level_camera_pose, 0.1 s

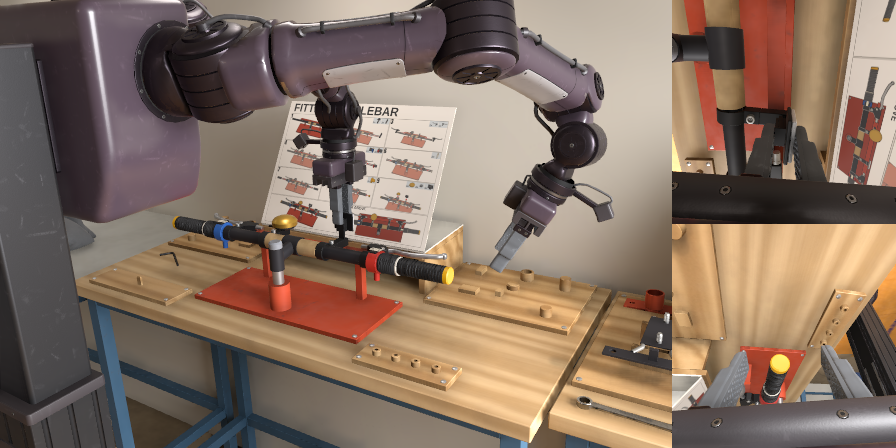R 245 384 947, -47 86 17, -33 0 -95, 70. L -9 382 1178, 0 100 0, 61 1 79, 18. Base. Camera 545, -2 32 95, 100 5 0
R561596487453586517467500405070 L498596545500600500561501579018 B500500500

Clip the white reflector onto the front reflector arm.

R561596487452586516467500406070 L498597544499600500561501579000
